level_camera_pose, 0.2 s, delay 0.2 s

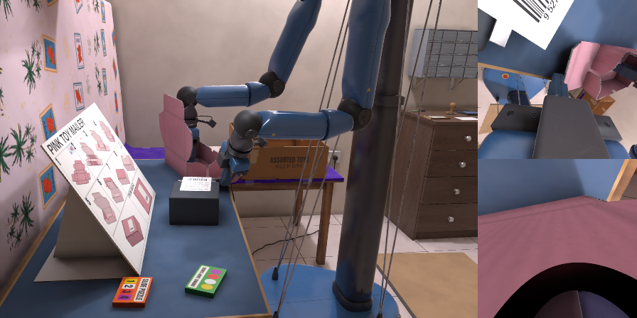R -166 443 1356, -1 100 0, -49 0 87, 44. L -25 419 1103, -25 86 44, -42 -51 75, 0. Base. Camera 467, 1 30 95, 100 -3 0
R459611589499600500451500587044 L494605526475586544458449575000 B500500500

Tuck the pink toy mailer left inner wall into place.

R459615589500600500451500587044 L487595537469577556463436568040
